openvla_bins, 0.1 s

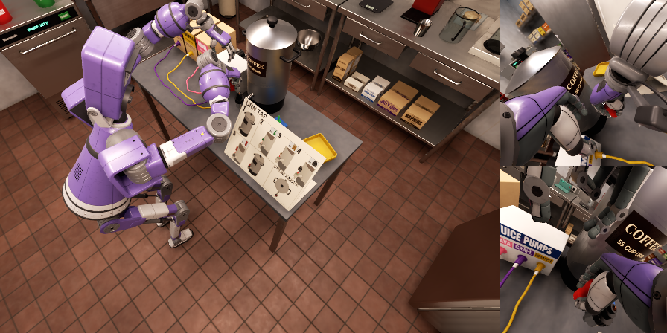R -87 -385 1211, 0 49 87, 86 -44 25, 15, tips 15 31 124, 24 61 125, 6 62 125, -10 43 55. L -126 -503 1154, 0 50 87, -97 -22 13, 51, tips 15 -14 124, 24 -79 125, 6 -80 125, -10 -40 66. Base. Camera 1872, 0 -50 -87

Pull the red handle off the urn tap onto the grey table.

127 133 145 129 128 129 0 128 127 128 128 128 128 128 128 128 128 128 128 128 128 128 128 128 128 136 128 128 128 128 128 128 128 128 128 128 128 128 128 128 128
